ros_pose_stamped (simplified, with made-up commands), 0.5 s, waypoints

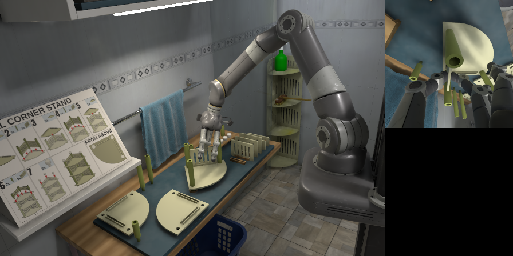R 606 -184 135, 26 23 -94, -52 85 6, 0, tips 0 -12 175, 30 95 176, 0 11 178, -30 97 175. Base. Camera 100 949 802, 40 -82 -42, -91 -40 -9
pose: {position: {x: 0.6065, y: -0.1844, z: 0.1348}, orientation: {x: -0.261, y: 0.949, z: 0.077, w: 0.161}}
gripper: {position: 0.0000}
thumb: {thumb_x: 0.0000, thumb_y: -0.0121, thumb_z: 0.1754}
index: {index_x: 0.0303, index_y: 0.0951, index_z: 0.1757}
middle: {middle_x: 0.0000, middle_y: 0.0109, middle_z: 0.1775}
ring: {ring_x: -0.0303, ring_y: 0.0974, ring_z: 0.1754}
base: {forward: 0.0000, left: 0.0000, turn_left: 0.000}

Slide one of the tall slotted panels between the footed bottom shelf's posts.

pose: {position: {x: 0.6065, y: -0.1844, z: 0.1346}, orientation: {x: -0.261, y: 0.949, z: 0.077, w: 0.161}}
gripper: {position: 0.0150}
thumb: {thumb_x: 0.0000, thumb_y: -0.0203, thumb_z: 0.1756}
index: {index_x: 0.0303, index_y: 0.1110, index_z: 0.1671}
middle: {middle_x: 0.0000, middle_y: 0.0175, middle_z: 0.1780}
ring: {ring_x: -0.0303, ring_y: 0.1141, ring_z: 0.1652}
